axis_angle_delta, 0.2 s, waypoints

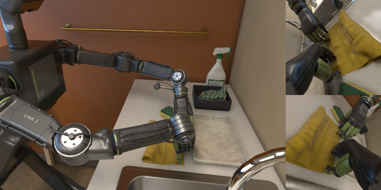R 627 -86 926, 10 0 -99, 10 100 1, 42, tips 15 18 125, 21 75 125, 4 75 125, -13 75 122, -28 78 109. L 629 76 925, 11 0 -99, -7 100 -1, 41, tips 15 -19 124, 21 -74 125, 4 -76 125, -12 -76 121, -27 -78 109. Base. Camera 568 -702 1483, -12 88 -46, 99 13 0

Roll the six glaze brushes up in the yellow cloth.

right position: 0.0 0.0 -0.5; rotation: 0.55 -0.07 -0.83 0.3; gripper: 4.0; thumb: 0.1 0.2 0.0; index: 0.0 0.0 0.0; middle: 0.0 0.0 0.0; ring: 0.0 -0.2 0.0; little: 0.0 -0.2 0.0
left position: -0.1 0.1 -0.6; rotation: 0.50 0.21 0.84 0.9; gripper: 4.2; thumb: 0.1 0.0 0.0; index: 0.0 -0.1 0.0; middle: 0.0 0.0 0.0; ring: 0.0 0.2 0.0; little: 0.0 0.2 0.0
base: 0.0 0.0 0.0
